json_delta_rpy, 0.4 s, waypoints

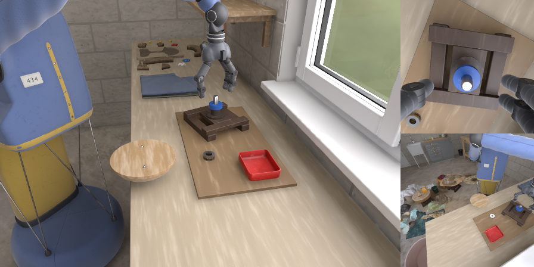R 685 329 923, 0 1 -100, 42 91 1, 95, tips 0 -60 177, 15 57 178, -15 58 178. Base. Camera 1194 -610 1362, -45 73 -51, 85 52 -1

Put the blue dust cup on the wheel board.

{"arm": {"position": {"x": 0.9, "y": -1.0, "z": -7.2}, "grip": 0.57, "thumb": {"thumb_x": 0.0, "thumb_y": 7.0, "thumb_z": 0.0}, "index": {"index_x": 0.0, "index_y": -8.0, "index_z": 0.0}, "middle": {"middle_x": 0.0, "middle_y": -7.0, "middle_z": 0.0}}}
